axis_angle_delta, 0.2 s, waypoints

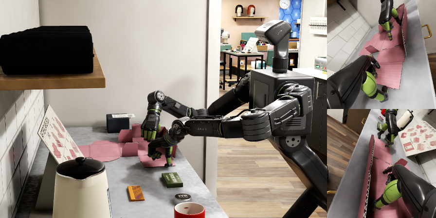R 527 -157 13, 3 0 -100, 36 93 1, 72, tips 14 -14 122, 15 104 124, 7 44 74, -10 40 66, -21 39 59. L 539 87 8, 9 -14 -99, -57 81 -17, 38, tips 14 -9 112, 15 -82 112, 6 -43 74, -10 -40 66, -22 -39 59. Base. Camera 815 1769 576, -17 -97 -20, -99 17 0

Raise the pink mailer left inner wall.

right position: -0.3 0.0 -1.5; rotation: -0.21 0.85 0.48 1.3; gripper: 5.7; thumb: 0.1 1.9 0.4; index: 0.3 -1.3 0.3; middle: 0.0 0.0 0.0; ring: 0.0 0.0 0.0; little: 0.0 0.0 0.0
left position: 0.1 -0.6 -0.3; rotation: -1.00 -0.09 0.04 0.9; gripper: 2.3; thumb: 0.6 -0.9 -0.2; index: 0.0 0.0 0.1; middle: 0.0 0.0 0.1; ring: 0.0 0.0 0.1; little: 0.0 0.0 0.1
base: 0.0 0.0 0.0
